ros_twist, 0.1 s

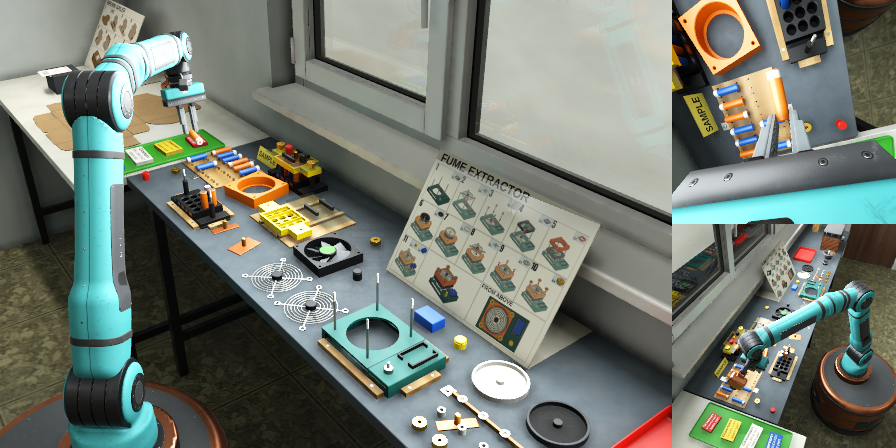R 376 689 157, 5 -20 -98, -98 -22 -1, 17. Base. Camera 180 -1197 894, 27 83 -49, 95 -32 -2

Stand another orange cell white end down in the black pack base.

twist: {linear: {x: -0.008, y: -0.096, z: 0.011}, angular: {x: 0.92, y: -0.14, z: -1.39}}
gripper: {position: 0.000}
cmd_vel: {linear: {x: 0.000, y: 0.000}, angular: {z: 0.00}}
